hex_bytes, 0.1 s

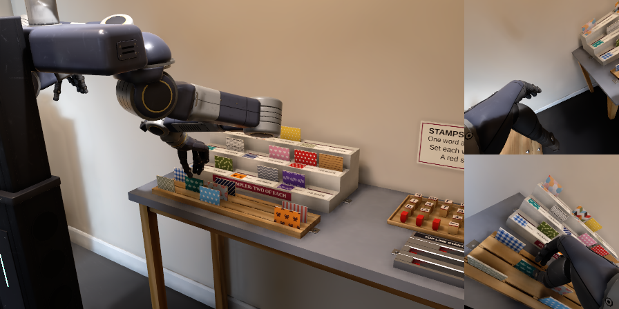R -145 507 1287, 4 100 5, 60 -6 80, 13, tips 15 32 125, 24 61 125, 7 61 126, -10 40 66, -22 39 60. L -537 269 1431, 0 100 0, -48 0 -88, 96, tips 15 12 123, 21 -106 124, 4 -106 125, -13 -107 122, -28 -104 102. Base. Camera 589, -2 33 94, 100 5 0

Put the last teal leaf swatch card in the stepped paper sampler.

801800864800800800DC7800800800800800800800800800800800800800800800800800800800800800000800800800800800800800800800800800800800800800800800800
